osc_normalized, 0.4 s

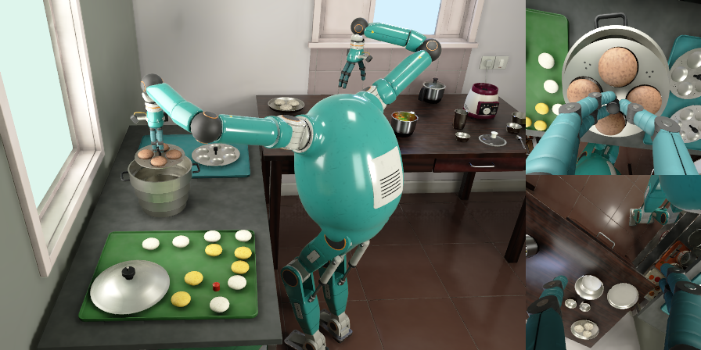R 244 -364 332, 0 0 -100, 0 100 0, 126, tips 0 -75 146, 12 74 147, -12 74 147. L 397 541 249, -1 1 -100, 82 -57 -1, 6, tips 0 15 144, 12 -5 146, -12 -11 146. Base. Camera -973 1333 1046, 62 -60 -51, -68 -73 2

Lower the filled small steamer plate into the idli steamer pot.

[0.000, 0.000, 0.000, 0.000, 0.000, 0.000, -1.00, 0.000, 0.000, 0.000, 0.000, 0.000, 0.000, 0.000, 0.000, 0.000, 0.064, -0.015, -0.073, 0.000, -0.001, -0.018, 1.00, 0.000, 0.000, 0.000, 0.000, 0.000, 0.000, 0.000, 0.000, 0.000, -0.001, 0.001, 0.001]
